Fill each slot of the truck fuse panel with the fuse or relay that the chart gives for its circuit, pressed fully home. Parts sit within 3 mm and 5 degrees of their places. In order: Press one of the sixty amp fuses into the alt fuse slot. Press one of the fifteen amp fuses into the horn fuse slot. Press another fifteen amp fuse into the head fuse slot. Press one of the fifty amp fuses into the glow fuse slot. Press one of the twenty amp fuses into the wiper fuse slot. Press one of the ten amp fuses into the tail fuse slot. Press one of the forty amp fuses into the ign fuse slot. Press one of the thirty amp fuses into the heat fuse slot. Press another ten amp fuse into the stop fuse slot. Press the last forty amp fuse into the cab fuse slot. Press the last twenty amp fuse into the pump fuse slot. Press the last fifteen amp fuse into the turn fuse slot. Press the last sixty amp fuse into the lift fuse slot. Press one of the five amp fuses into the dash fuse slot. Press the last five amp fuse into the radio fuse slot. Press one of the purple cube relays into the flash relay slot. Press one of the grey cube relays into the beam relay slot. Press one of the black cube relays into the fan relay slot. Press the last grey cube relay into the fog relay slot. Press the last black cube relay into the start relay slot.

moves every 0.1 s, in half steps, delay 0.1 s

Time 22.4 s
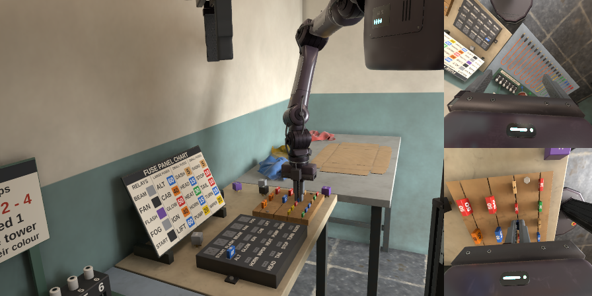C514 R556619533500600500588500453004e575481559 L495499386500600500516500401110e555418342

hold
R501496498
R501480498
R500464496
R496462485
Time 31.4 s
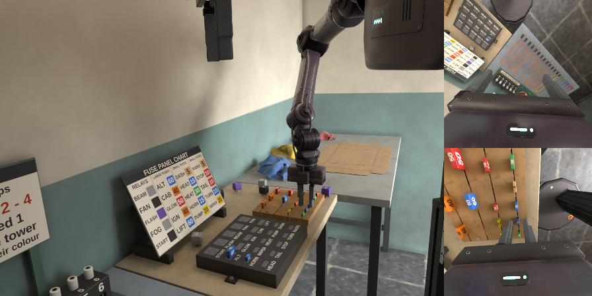C514 R557616511500600500588500453022e575487557 L495499386500600500516500401110e555418342

R503514499500500500478
hold
hold
hold
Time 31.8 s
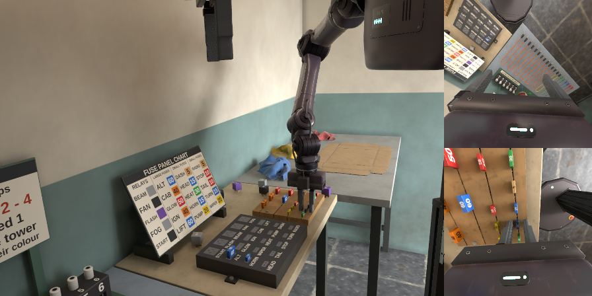C514 R557620511500600500588500453021e576490556 L495499386500600500516500401110e555418342

hold
hold
R503496499
R503482499
R501466498
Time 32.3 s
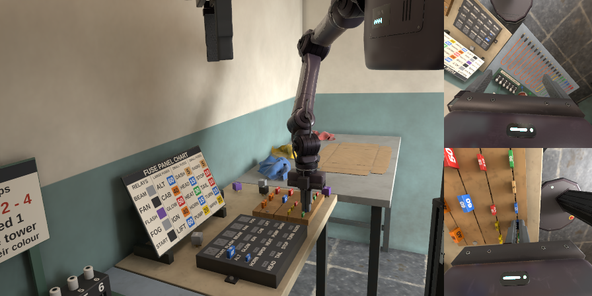C514 R557619511500600500588500453004e576489556 L495499386500600500516500401110e555418342

R493460486
R485464469
R471474441
R456482417
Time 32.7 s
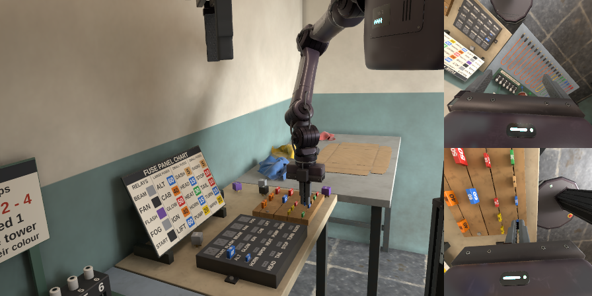C514 R556612508500600500588500453004e575486557 L495499386500600500516500401110e555418342

R446490399e471580461
R441496393
R440498390
R440498388
